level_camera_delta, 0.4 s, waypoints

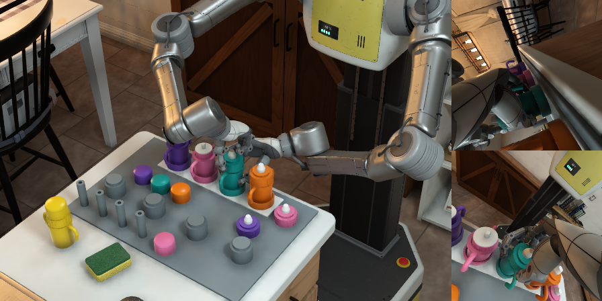R -20 1250 1508, 1 100 -1, 66 0 75, 67, tips 12 9 134, 26 92 135, 7 92 135, -11 43 71. L -20 1312 1510, -68 32 -65, 69 0 -72, 50, tips 13 -18 134, 25 -83 135, 7 -83 135, -12 -83 131. Base. Camera 1366, -2 63 78, 100 3 0

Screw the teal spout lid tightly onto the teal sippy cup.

R498499500500393502499t500500500i500500500m500500500r500500500 L501500500500500500485t503446477i497533490m500518495r500508499 B500500500
